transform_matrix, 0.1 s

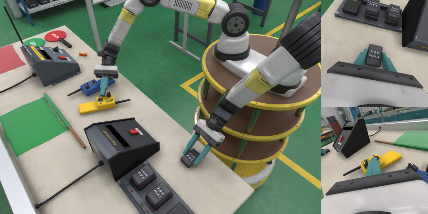R 683 -395 55, 66 66 -35, 71 -70 0, 0. L 589 110 20, 69 -1 -73, -1 -100 0, 49. Camera 994 418 842, -43 -53 -73, -77 64 -1
right matrix: 0.244 0.710 0.661 0.683 0.250 -0.704 0.664 -0.395 0.937 0.003 -0.350 0.055; gripper: 0.000
left matrix: 0.727 -0.013 0.687 0.589 -0.010 -1.000 -0.007 0.110 0.687 -0.002 -0.727 0.020; gripper: 0.049

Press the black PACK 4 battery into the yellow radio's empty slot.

right matrix: 0.253 0.709 0.658 0.682 0.255 -0.705 0.662 -0.396 0.933 0.000 -0.360 0.051
left matrix: 0.726 -0.013 0.688 0.589 -0.011 -1.000 -0.007 0.108 0.688 -0.002 -0.726 0.032; gripper: 0.039
